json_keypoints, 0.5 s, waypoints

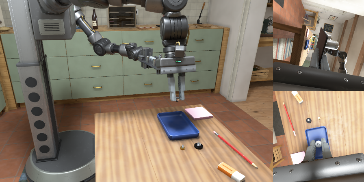R 486 -740 124, 2 -31 -95, -100 -3 -1, 18. L 548 -269 107, 27 -96 -1, 0 -1 100, 3. Camera 248 -1312 396, 17 91 -38, 98 -19 0
{"right": {"points": [483.2, -703.3, 238.5, 504.3, -739.4, 124.4, 466.7, -740.7, 124.1]}, "left": {"points": [515.8, -153.2, 108.3, 547.7, -269.0, 118.5, 547.7, -268.7, 95.6]}}

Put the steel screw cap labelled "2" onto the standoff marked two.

{"right": {"points": [509.8, -596.2, 299.4, 533.8, -625.5, 185.1, 515.4, -633.3, 185.0]}, "left": {"points": [515.1, -153.0, 108.4, 547.0, -268.7, 118.8, 547.1, -268.7, 98.6]}}
